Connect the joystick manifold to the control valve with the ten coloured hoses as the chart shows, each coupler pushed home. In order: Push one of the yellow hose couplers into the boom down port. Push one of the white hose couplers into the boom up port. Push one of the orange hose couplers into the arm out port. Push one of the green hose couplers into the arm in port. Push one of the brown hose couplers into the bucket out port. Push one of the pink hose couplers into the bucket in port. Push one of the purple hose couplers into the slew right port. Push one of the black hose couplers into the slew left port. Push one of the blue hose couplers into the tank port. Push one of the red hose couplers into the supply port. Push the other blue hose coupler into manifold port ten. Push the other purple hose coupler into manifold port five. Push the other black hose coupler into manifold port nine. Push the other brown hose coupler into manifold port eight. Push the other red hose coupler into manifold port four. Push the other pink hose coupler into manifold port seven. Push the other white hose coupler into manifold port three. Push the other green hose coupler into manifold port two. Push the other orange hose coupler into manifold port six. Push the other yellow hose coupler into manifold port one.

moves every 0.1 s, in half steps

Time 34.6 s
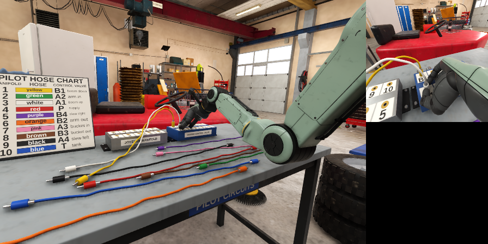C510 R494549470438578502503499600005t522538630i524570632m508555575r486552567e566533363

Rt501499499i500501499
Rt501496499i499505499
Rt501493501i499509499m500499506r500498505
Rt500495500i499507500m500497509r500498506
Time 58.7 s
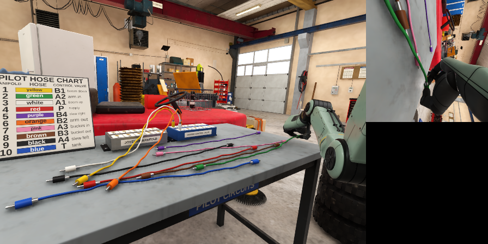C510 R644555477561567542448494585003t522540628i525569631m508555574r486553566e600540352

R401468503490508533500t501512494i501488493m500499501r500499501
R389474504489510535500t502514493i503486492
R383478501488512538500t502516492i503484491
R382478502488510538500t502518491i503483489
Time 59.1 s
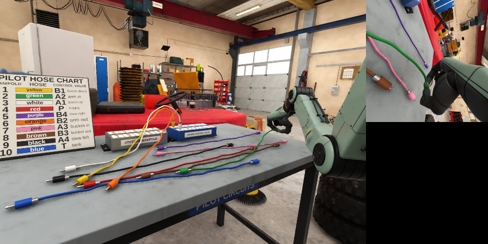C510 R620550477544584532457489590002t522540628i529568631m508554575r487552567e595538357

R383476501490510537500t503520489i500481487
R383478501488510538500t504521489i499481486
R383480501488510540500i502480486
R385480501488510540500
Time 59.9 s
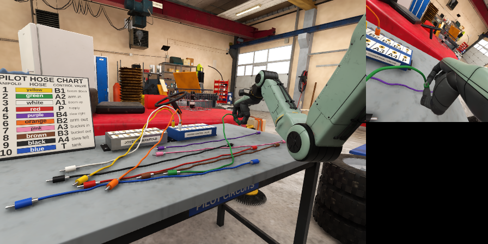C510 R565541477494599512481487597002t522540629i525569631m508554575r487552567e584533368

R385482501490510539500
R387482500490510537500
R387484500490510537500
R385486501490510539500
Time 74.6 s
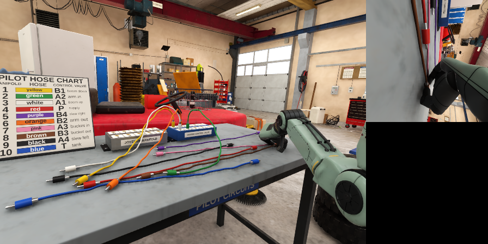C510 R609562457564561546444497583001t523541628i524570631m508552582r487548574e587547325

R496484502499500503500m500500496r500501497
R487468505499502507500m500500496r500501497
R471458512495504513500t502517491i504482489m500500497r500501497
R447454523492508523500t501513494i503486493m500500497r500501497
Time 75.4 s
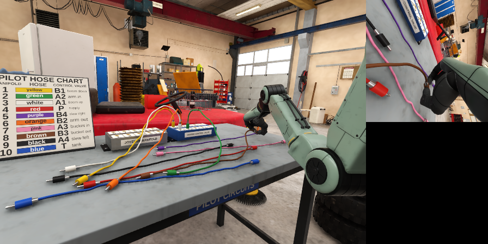C510 R586549466543585532456489589002t522540629i524569632m508553575r487551567e584542347

R399472543485514547500t502518491i504482489
R401472544485512547500t502520490i504481488
R401474544488512549500t503522488i505479486
R401476544488514549500t503523487i505478485
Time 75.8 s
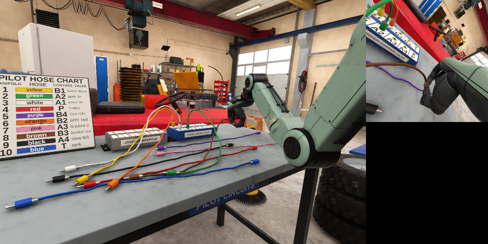C510 R562544476512598519471485595002t522540629i524569632m508554575r487552567e579535364

R400476542487514547500
R400476542487514547500
R400478542488514549500
R401478544488514549500
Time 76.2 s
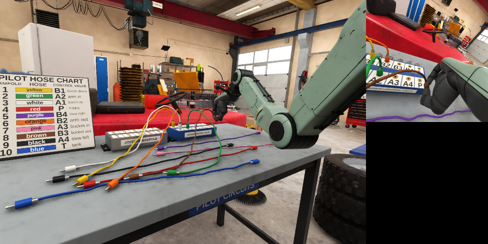C510 R538539485478597508487489598002t522540629i524569632m508554575r487552567e574527376

R403480543488514549500
R404484540489514546500
R411492535491512541500
R426504529492510534500
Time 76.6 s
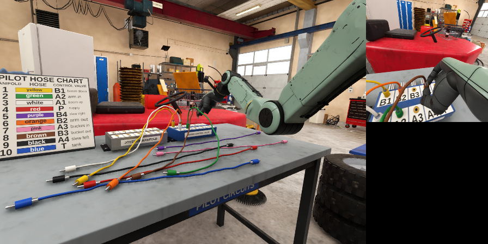C510 R515535493448585502499497600002t522540629i524569632m508554575r487552567e569519384

R446518521495508524500
R465530510499504513500
R480534504502502506500
R490528502
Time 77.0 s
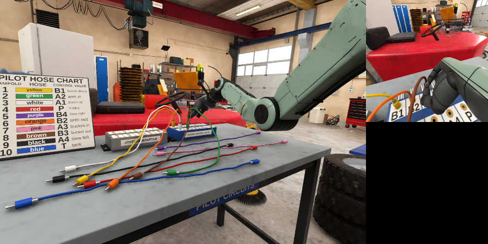C510 R505540496438579502503500600002t522540629i524569632m508554575r487552567e567518385

R496516500
Rt503519490i504481488
R502502499t502515492i503484491m500501499r500500499
Rt501511495i502488494
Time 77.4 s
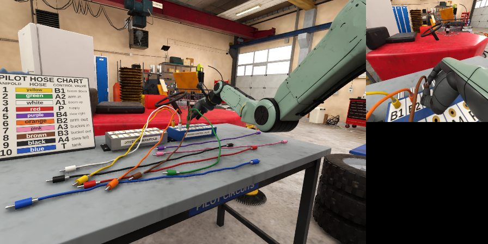C510 R505542496438578503503499600002t522540629i524569632m508554575r487552567e567518384

hold
Rr500500501
hold
Rm500499501
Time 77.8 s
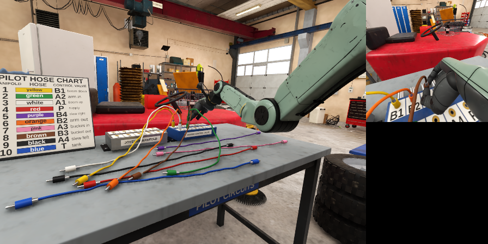C510 R505542497438578503503499600003t522540629i524569632m508555574r487552567e567518384

hold
hold
hold
hold
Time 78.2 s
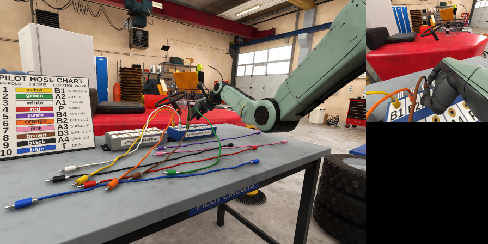C510 R505542497438578503503499600002t522540629i524569632m508554575r487552567e567518384

hold
hold
R500506500
R499512498
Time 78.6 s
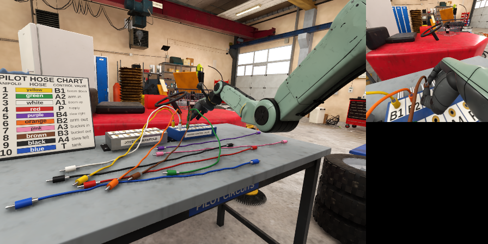C510 R505543497438578503503499600002t522540629i524569632m508554575r487552567e567518384

R499516498
R497518499
R500514500
R500510500
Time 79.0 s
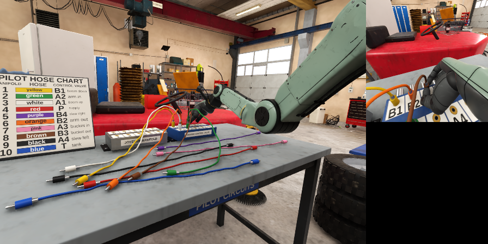C510 R505546496438578503503499600002t522540629i524569632m508554575r487552567e567519383

Rt502513493i503487492
R500506500498500501500t502516492i503485491
R500506500t503518491i504483489
Rt503520490i504481488
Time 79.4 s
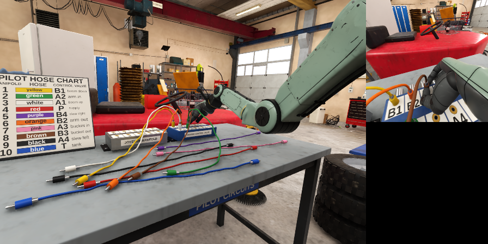C510 R505546496438578502503499600003t523540629i524569631m508554575r487552567e567519383

Rt503522488i505479487
R498508501t503524486i505478485
R497514499i505477485
R497518499
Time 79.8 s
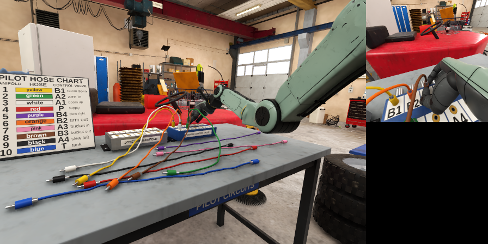C510 R505547496438578503503499600002t524540629i524569631m508554575r487552567e567519383

R496520500
R496518500
R496522500
R496524500
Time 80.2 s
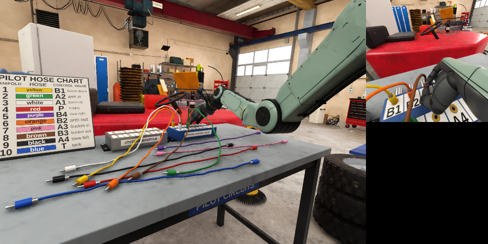C510 R505548496437578503503499600003t524540629i525569631m508554575r487552567e567519383

R496526500
R496528500
R496530500
R496530500
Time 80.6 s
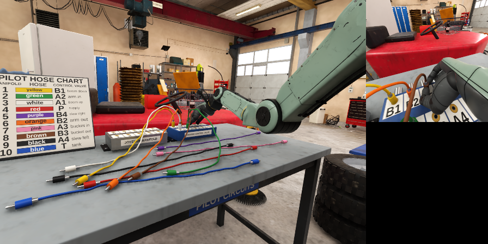C510 R505549496437578503503499600003t524540629i525569631m508554575r487552567e567519383

hold
hold
R496514500
R496508500
R497500499
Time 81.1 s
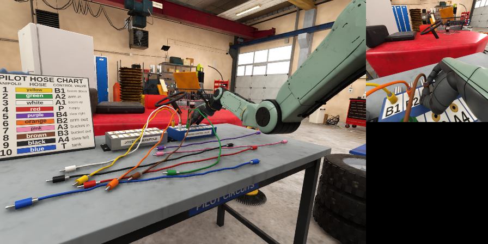C510 R505549496438578503503499600003t524540629i525569631m508554575r487552567e567519383

R498494501
R498494501
hold
hold
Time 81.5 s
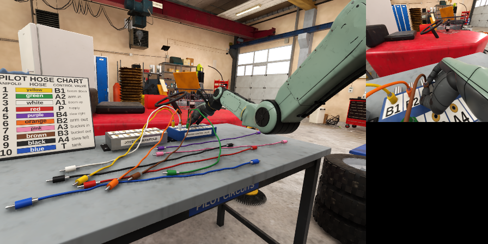C510 R505549496438578502503500600002t524540629i524569632m508554575r487552567e567519383

Rt501513494i503488493
Rt501500500i500499500
Rt500499500i499501500
R498496501
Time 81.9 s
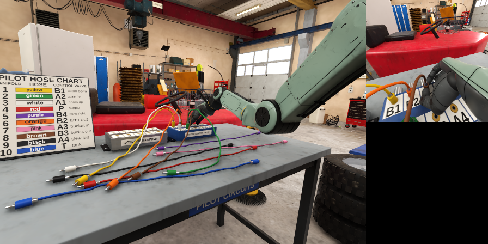C510 R505549496438578502503500600004t523538630i525569632m508554575r487552567e567519383

Rt501499499i500501499
Ri500501499
Rt501495500i500505500m500500501r500500501
Rt500493500i499508500m500499506r500498505
Rt499495500m500499507r500496508
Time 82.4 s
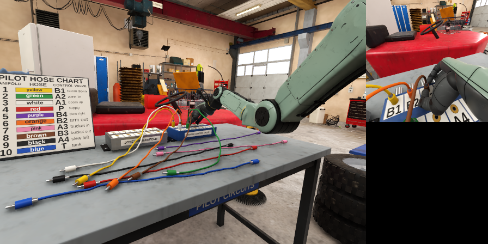C510 R504548496438578502503499600012t524533629i524575632m508554577r487552569e567519383

Rt498500499i499503499m500500507r500497508
Rt499503499m500500507r500499506
Rt499504500m500500506r500500505
Rm500499505
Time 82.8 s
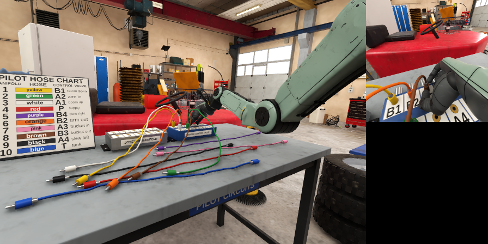C510 R505548496438578502503500600012t522534628i523578631m508553587r487549578e567519383

Rm500500502
Rm500500501
Rm500500501
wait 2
R506494500
R514488498
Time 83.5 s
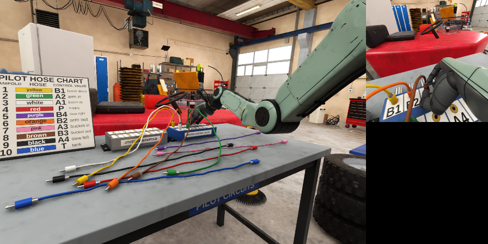C510 R505548496438578502503500600010t522535629i523578631m508552589r487549579e567519383

R532478498501500497500
R550468496502498495500
R570466492503496488500
R587472490505492481500
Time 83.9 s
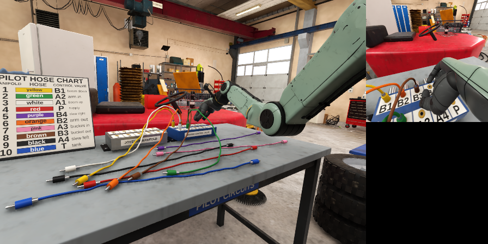C510 R516542495442581503502497600010t522535629i523578631m508552590r487549579e571521382

R600486484506488474500
R610498482508488466500
R615504480510488461500
R614506478510486461500
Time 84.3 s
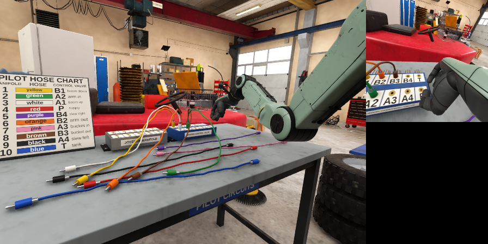C510 R541541492463593505492491599010t522535629i523578631m508552590r487549579e579524380

R614508478509486459500
R615508480509486459500
R615508480510486461500
R614510478510486461500
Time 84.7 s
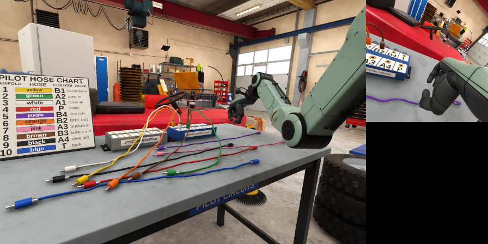C510 R568543487490599511479487597010t522535629i523578631m508552590r487549579e586528375

R616510477509486459500
R614510478509486459500
R614510478509486459500
R614510478510488461500
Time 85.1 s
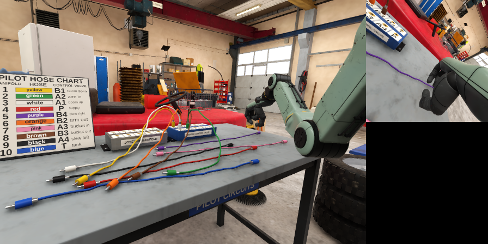C510 R595545482519596519465489593010t522535629i523578631m508552590r487549579e592532369

R614510478510488461500
R613512479510488461500
R604510480509488464500
R592510481506490469500
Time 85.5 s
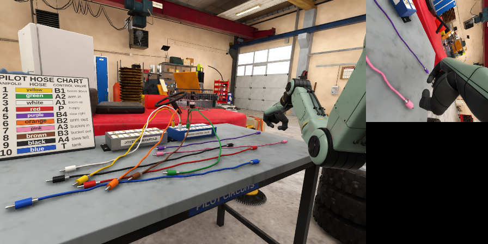C510 R621547478542586529453493588010t522535629i523578631m508552590r487549579e597536362

R568506486505494476500
R542504491505496485500
R518502497503498492500
hold
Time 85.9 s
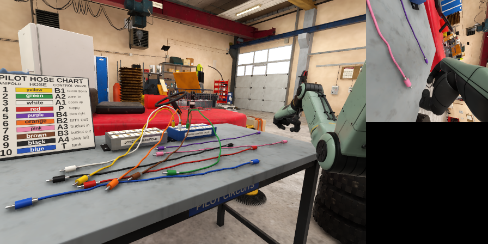C510 R632547476551579534449496586010t522535629i523578631m508552590r487549579e599537358

R500500500
hold
R497500499
R485500495500498500500
R469500489500496500500
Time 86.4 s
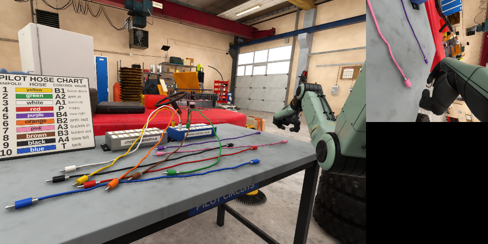C510 R630547476552579534449496586010t522535629i523578631m508552590r487549579e599538357

R443500483500494500500
R421500477500492500500
R406500472500490500500
R394500469498488501500
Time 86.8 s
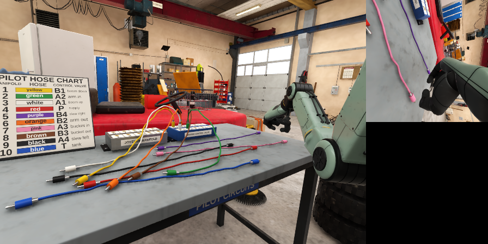C510 R614547471550578537444496583010t522535629i523578631m508552590r487549579e593541352

R388500467498488501500
R389500469500488500500
R391502468500488500500
R388500467498488501500
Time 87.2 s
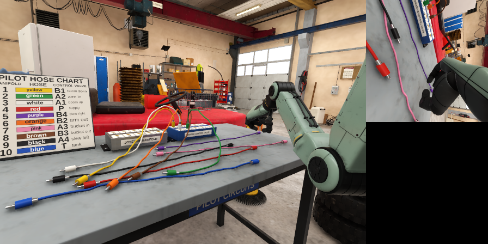C510 R589548464546578542436497577010t522535629i523578631m508552590r487549579e586543344

R389500469498488501500
R394500469500488500500
R401500470500488500500
R416500475499490503500
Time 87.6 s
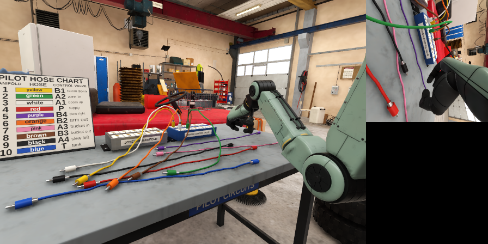C510 R565547457543578545430497571010t522535629i523578631m508552590r487549579e581544340

R438502483499492503500
R461502490
R482500494
hold
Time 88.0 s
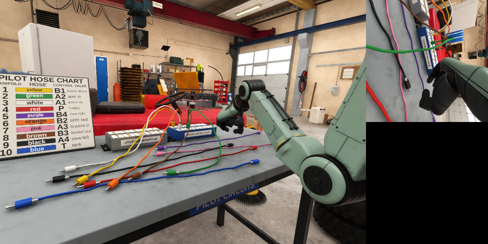C510 R555548454541579546427497569010t522535629i523578631m508552590r487549579e579544339

R500500500500498500500
hold
hold
R498516494506512493500
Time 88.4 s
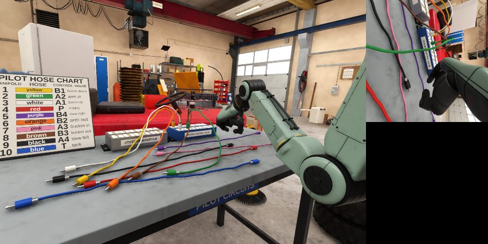C510 R555548454540579547427497568010t522535629i523578631m508552590r487549579e579544339

R493532490513522484500
R487540486517526480500
R487544486519528479500
R489544489516522482500
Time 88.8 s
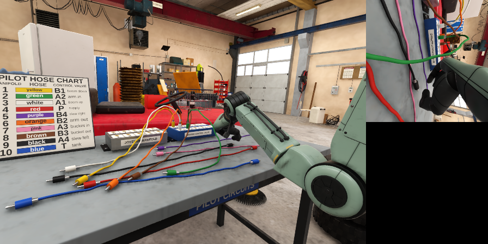C510 R554555451559567545441497581010t522535629i523578631m508552590r487549579e578546332

R490538498509510490500
R492528506504504494500
R487514516
R486504519
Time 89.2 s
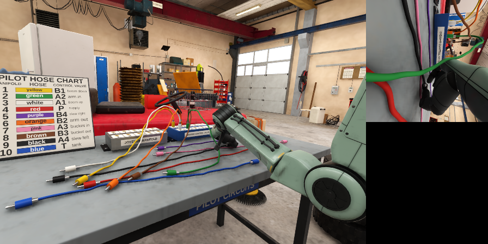C510 R552561453565561544446497584011t522535629i523578631m508552590r487549579e576546332

R492502512
R497506503
R499510498
R501510497
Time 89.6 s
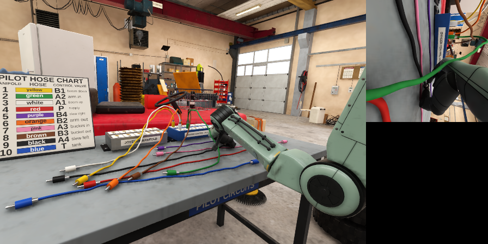C510 R551563454565561545446497584010t522535629i523578631m508552590r487549579e576545333

hold
Rt501499500
Rt502499500
hold
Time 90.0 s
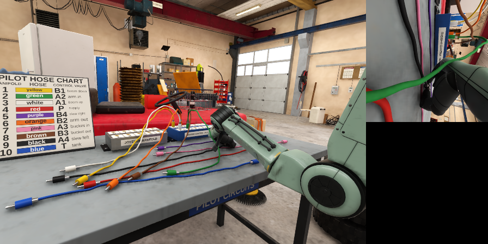C510 R551563454565561545446497584010t521536628i523578630m508552590r487549579e576545333

Rt501502500i500497500
Rt501504500i501495500
hold
R500504500i501495500
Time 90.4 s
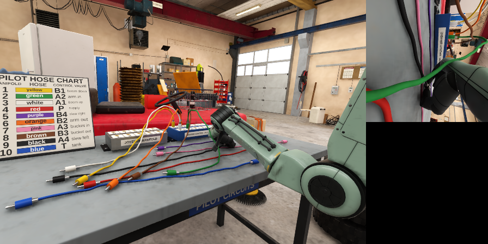C510 R551563454565561545445496584006t522538628i524575631m508552590r487549579e576545333

R502504499498500501500i501495500
Rt500502500i500495500
Rt501500499i501497498
Rt501510495i502488494m500500497r500500498
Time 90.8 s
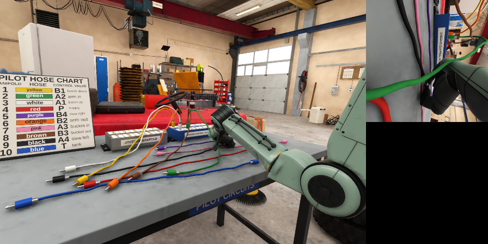C510 R551563454565562545445496584004t522539628i524572631m508552590r487549579e576545333

Rt503518491i504481489m500500496r500500496
Rt503521490i504479488
Rm500500496r500500497
Rt503521489m500500496r500500497
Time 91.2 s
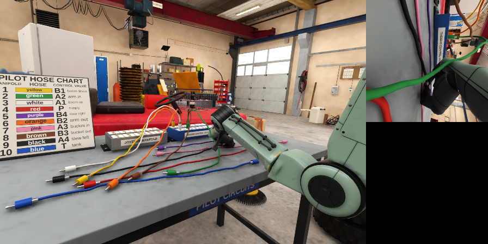C510 R551562454565562545445496584001t522541628i525571631m508552585r487549575e576545333

Ri504478487m500500496r500500497
Rm500500496r500501497
Rm500500496r500501497
hold
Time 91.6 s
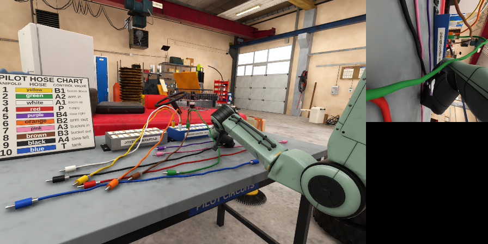C510 R551562454565562545445496584001t522541628i525570631m508552580r487550572e576545333

Rm500501497r500501497
hold
hold
R502498499m500501499r500501498
R502490499
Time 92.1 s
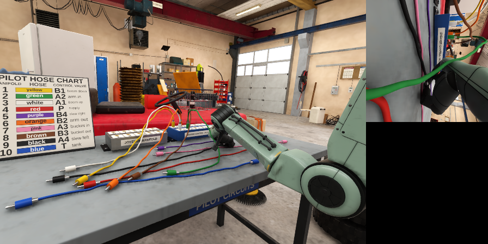C510 R551562454565562545445497584002t523541628i525570631m508554577r487551568e576545333

R501474502t502520489i504480487m500501499
R500462500t502516492i503484490m500500498r500501499
R500464500t501511495i502488493m500501498r500501498
R500472500t501509496i502489494m500500499r500501499
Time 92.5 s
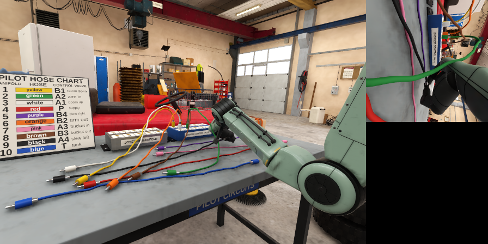C510 R551556454565562545445497584002t522541628i524570631m508554575r487552566e575545335

R500486500
Rm500499501r500500501
hold
hold
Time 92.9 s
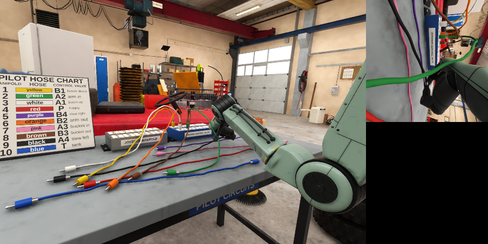C510 R551554454565562544445497584002t522541628i524570631m508554575r487552567e574545335

R500504500
R502510499
R514510496
R527508493
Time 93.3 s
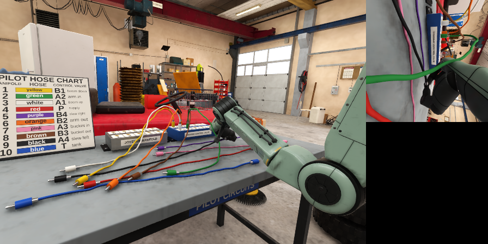C510 R553555454565562545445497584002t523541628i524570631m508554575r487552567e575545334

R549502488500504500500
R570496481500508500500
R586496477500514500500
R598498474500516500500t501511495r500499501
